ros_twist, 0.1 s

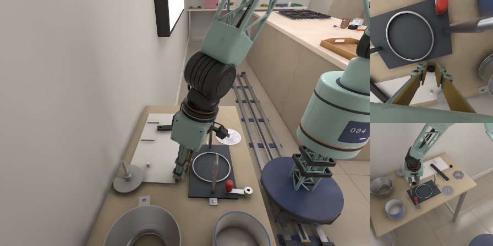R 413 -761 32, -1 -22 -98, 93 -37 7, 27. Camera 810 -715 527, -80 -6 -60, -6 100 -2

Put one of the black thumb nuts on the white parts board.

twist: {linear: {x: -0.013, y: -0.005, z: 0.062}, angular: {x: 0.11, y: -0.32, z: -0.35}}
gripper: {position: 0.020}
